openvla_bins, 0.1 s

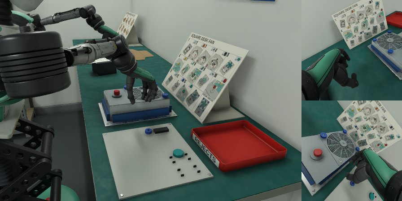R -42 -7 825, -3 91 41, 73 -26 63, 36, tips 15 21 124, 21 72 125, 4 72 125, -13 73 122, -28 74 109. L -176 -221 1110, 5 99 12, -98 7 -21, 31, tips 16 -15 107, 16 -78 107, 6 -43 74, -10 -40 66, -22 -39 59. Base. Camera 433, 2 -91 -42

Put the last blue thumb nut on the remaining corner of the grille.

131 135 124 128 106 118 95 128 128 128 128 128 128 128 128 128 128 128 128 128 128 128 128 128 128 128 128 128 81 128 128 128 128 128 128 128 128 128 128 128 128 128 128 128 128 128 128
